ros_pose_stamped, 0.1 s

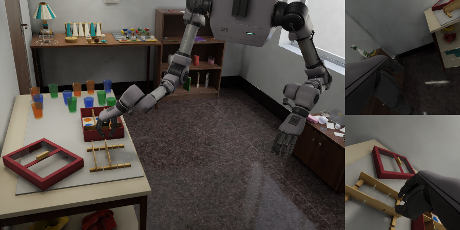R 542 -405 113, 3 -8 -100, 61 -79 8, 16, tips 15 31 125, 22 63 125, 5 62 125, -11 40 66, -27 37 59. L 349 320 193, 0 0 -100, -96 28 0, 96, tips 15 12 123, 26 -105 124, 5 -106 125, -16 -106 122, -40 -102 103. Base. Camera 1550 394 862, -81 -38 -45, -45 89 6
right_pose: {position: {x: 0.5425, y: -0.4055, z: 0.1125}, orientation: {x: 0.946, y: 0.322, z: 0.003, w: 0.042}}
right_gripper: {position: 0.0164}
right_thumb: {thumb_x: 0.0147, thumb_y: 0.0310, thumb_z: 0.1246}
right_index: {index_x: 0.0219, index_y: 0.0628, index_z: 0.1250}
right_middle: {middle_x: 0.0050, middle_y: 0.0621, middle_z: 0.1251}
right_ring: {ring_x: -0.0113, ring_y: 0.0401, ring_z: 0.0656}
right_little: {little_x: -0.0270, little_y: 0.0374, little_z: 0.0592}
left_pose: {position: {x: 0.3494, y: 0.3200, z: 0.1931}, orientation: {x: -0.601, y: 0.799, z: -0.001, w: 0.001}}
left_gripper: {position: 0.0960}
left_thumb: {thumb_x: 0.0150, thumb_y: 0.0120, thumb_z: 0.1231}
left_index: {index_x: 0.0259, index_y: -0.1054, index_z: 0.1244}
left_middle: {middle_x: 0.0050, middle_y: -0.1062, middle_z: 0.1253}
left_ring: {ring_x: -0.0161, ring_y: -0.1063, ring_z: 0.1217}
left_little: {little_x: -0.0397, little_y: -0.1020, little_z: 0.1032}
base: {forward: 0.0000, left: 0.0000, turn_left: 0.000}

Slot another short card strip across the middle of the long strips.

right_pose: {position: {x: 0.5600, y: -0.3885, z: 0.1105}, orientation: {x: 0.916, y: 0.399, z: 0.010, w: 0.040}}
right_gripper: {position: 0.0163}
right_thumb: {thumb_x: 0.0148, thumb_y: 0.0309, thumb_z: 0.1243}
right_index: {index_x: 0.0224, index_y: 0.0630, index_z: 0.1248}
right_middle: {middle_x: 0.0050, middle_y: 0.0620, middle_z: 0.1251}
right_ring: {ring_x: -0.0114, ring_y: 0.0401, ring_z: 0.0657}
right_little: {little_x: -0.0274, little_y: 0.0380, little_z: 0.0595}
left_pose: {position: {x: 0.3495, y: 0.3200, z: 0.1928}, orientation: {x: -0.601, y: 0.799, z: -0.001, w: 0.001}}
